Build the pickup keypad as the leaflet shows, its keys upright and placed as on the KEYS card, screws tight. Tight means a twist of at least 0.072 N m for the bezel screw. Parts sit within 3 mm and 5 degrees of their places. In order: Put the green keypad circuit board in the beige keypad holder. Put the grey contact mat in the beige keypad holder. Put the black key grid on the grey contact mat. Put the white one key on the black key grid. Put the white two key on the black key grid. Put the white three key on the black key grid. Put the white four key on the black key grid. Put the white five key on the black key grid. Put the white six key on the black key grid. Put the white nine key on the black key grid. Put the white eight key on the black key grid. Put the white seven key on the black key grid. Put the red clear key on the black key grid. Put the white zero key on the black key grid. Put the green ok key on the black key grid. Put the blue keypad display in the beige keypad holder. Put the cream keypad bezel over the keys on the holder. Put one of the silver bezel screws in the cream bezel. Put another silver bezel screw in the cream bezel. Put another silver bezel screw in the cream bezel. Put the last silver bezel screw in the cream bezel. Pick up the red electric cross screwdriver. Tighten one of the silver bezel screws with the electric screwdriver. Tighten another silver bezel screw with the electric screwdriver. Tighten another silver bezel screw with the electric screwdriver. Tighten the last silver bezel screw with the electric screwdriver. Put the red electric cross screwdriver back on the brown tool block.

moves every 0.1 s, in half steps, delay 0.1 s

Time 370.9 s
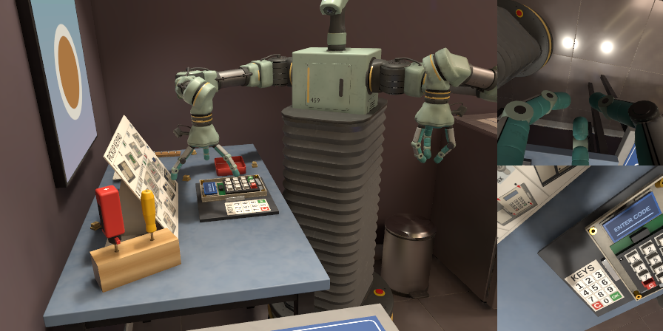C521 R463616548500600501584500553142t500397632i589551634m411551633e448561615 L618600519500600500576501435025t500520647i518490647m482490647e683560539

R482512638500526500500
R480514639500526500500
R476516637501526498500
R469516634501528498500
R461516634501530498500
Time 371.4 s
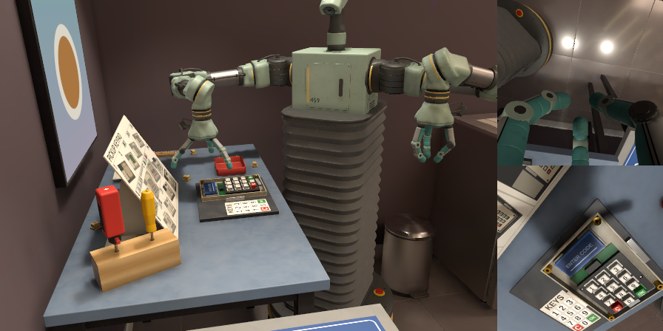C521 R459619576500600500593500537142t500397632i589551634m411551633e438565640 L618600520500600500576500435025t500520647i518490647m482490647e683560539

R454516631500530500500
R446514628500530500500
R436516621500530500500
R426516614500530500500
R413516605500530500500
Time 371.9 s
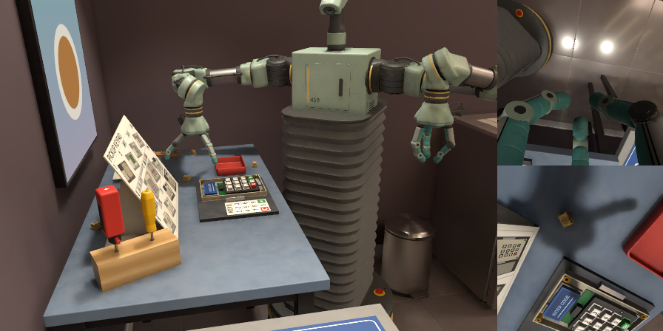C521 R449623603500600500599500516142t500397632i589551634m411551633e436566670 L617599520500600500576500435025t500520647i518490647m482490647e682560539

R403516596502530501500
R389516579502530501500
R383516565500530500500
R376514550500528500500
R371512540500528500500
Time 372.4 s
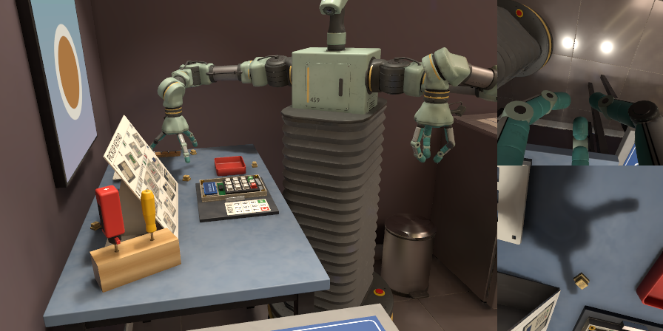C521 R427627621501600500600499494142t500397632i589551634m411551633e440564689 L617599520500600500576500435025t500520647i518490647m482490647e682560539

R368512530501526503500
R367512527501526503500
R366512525501524503500
R372512524499524502500
R392510520499520502500
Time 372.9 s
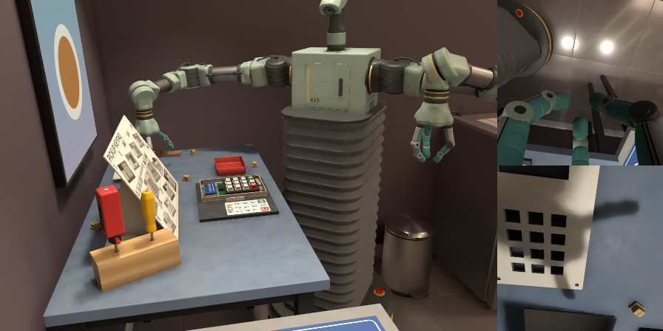C521 R399630627501600500597499476142t500397632i589551634m411551633e439565687 L617599520500600500576500435025t500520647i518490647m482490647e682560539

R417506515501516503500
R450502509
hold
hold
hold
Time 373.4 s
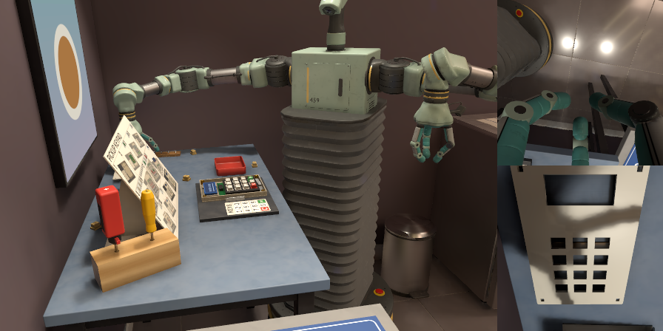C521 R385632630500600500595500467142t500397632i589551634m411551633e437567678 L617599520500600500576500435025t500520647i518490647m482490647e682560539

hold
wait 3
R504496498
hold
hold
hold
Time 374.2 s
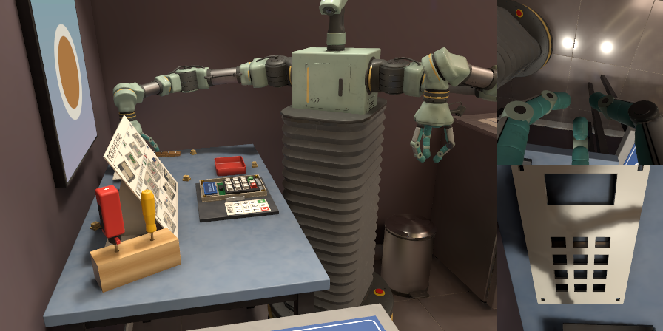C521 R385632629500600500594500467142t500397632i589551634m411551633e437567678 L617599520500600500576500435025t500520647i518490647m482490647e682560539

hold
R502514501
R502530501
R502550501
R502558501498502499500
R503554499
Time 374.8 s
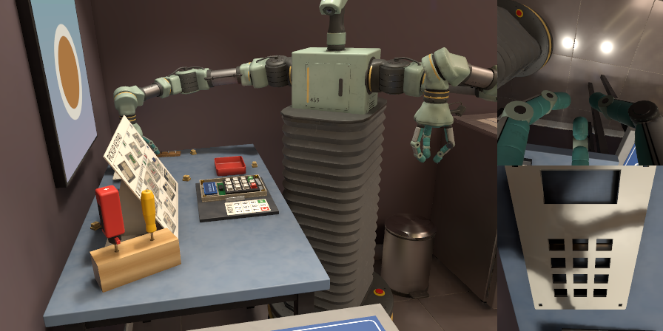C521 R385636629500600500594500467142t500397632i589551634m411551633e437569677 L617599520500600500576500435025t500520647i518490647m482490647e682560539

R502540501
R503522502
R503508502
hold
hold
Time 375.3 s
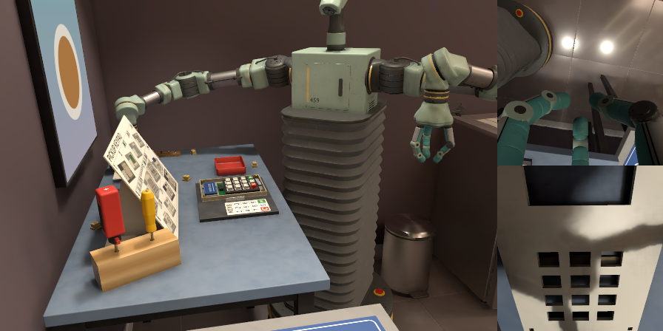C521 R385644629500600499594499466142t500397632i589551634m411551633e437572676 L617599520500600500576500435025t500520647i518490647m482490647e682560539

Rt500504503i496498503m504497503
Rt500511509i489494509m511494509
Rt500511509m511494509
Rt500511508i495497504m507496505
Rt500501500i497499501m503498501
Rt500504501i491495504m508495504
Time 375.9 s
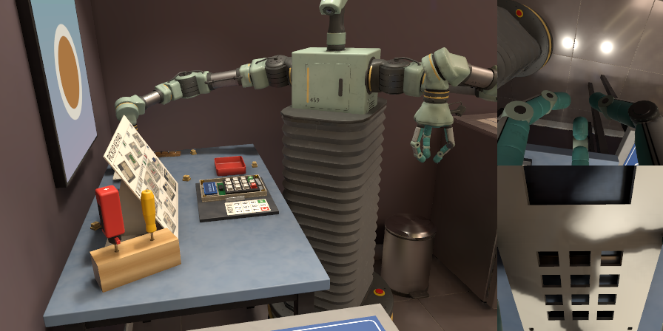C521 R385644629500600499594500466142t500406640i582547640m418547640e437572676 L617599520500600500576500435025t500520647i518490647m482490647e682560539

Rt500509503i483490508m515491507
Rt500513506i481488509m519489509
Rm518490508
hold
Rm515492506
hold
Ri484488507m514493506
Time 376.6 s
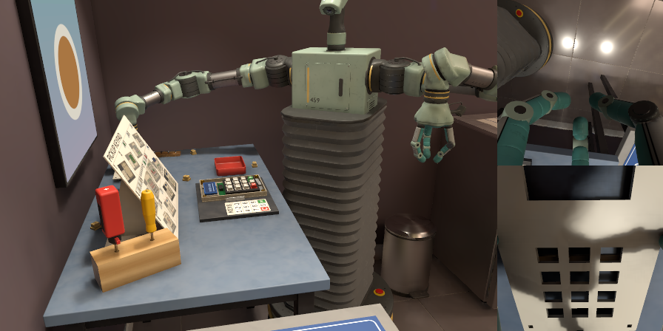C521 R386644629500600499594499466142t500407640i579546641m423545641e437572676 L617600520500600500576500435025t500520647i518490647m482490647e682560539

hold
Rt500513505i485487507
hold
R501498503
R501482503i485486508m512493506
R503466502502498501500
R519450501502492501500
R542446500500486500500i485485508m509494504
R579456498500474500500
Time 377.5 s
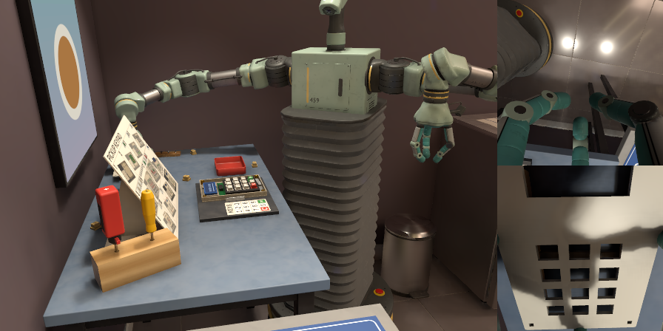C521 R386640629500600500595500467142t500407639i579546641m425544643e437570677 L617599520500600500576500435025t500520647i518490647m482490647e682560539

R612472497500462500500t501514506i485485507
R633486497500454500500
R643492497500452500500t501514506m508495503
R645492493498450499500
R646494489499450497500
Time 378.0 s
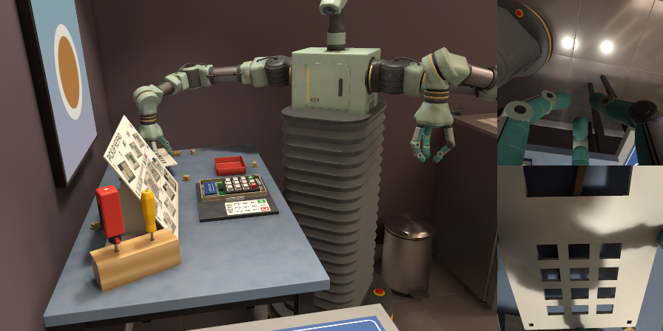C521 R407635628499600500600501493142t500407639i579545641m425544643e440566690 L617599520500600500576500435025t500520647i518490647m482490647e682560539

R645494481499448497500t501514506i485485507m507495503
R641494471501446498500t501514506m506495503
R637494460501446498500t501514506i485484507
R634494449501446498500t501515506e482512449
R628494438500446500500t501515506m506496503e478516422
